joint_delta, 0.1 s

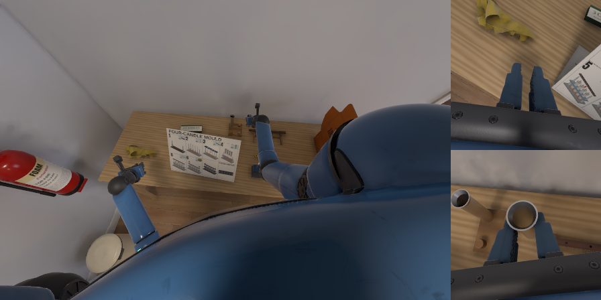R joints 24 21 64 15 -42 158, 678 -436 938, 69 -12 -72, -17 -99 1, 27. L joints 13 -5 109 14 -61 160, 558 277 1008, 70 -6 -72, -8 -100 0, 16. Torso joints 830. Base. Camera 107 -23 1738, 45 -18 -87, -37 -93 0

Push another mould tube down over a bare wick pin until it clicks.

R500497505501499499473 L501499501501500499500 B452501457
